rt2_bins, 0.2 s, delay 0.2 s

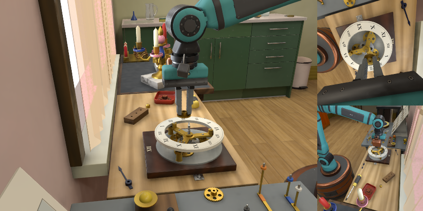R 654 253 126, 0 0 -100, 94 35 0, 16. Camera 548 897 417, 24 -89 -39, -97 -25 -3

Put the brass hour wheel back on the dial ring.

0 127 129 127 128 128 128 255
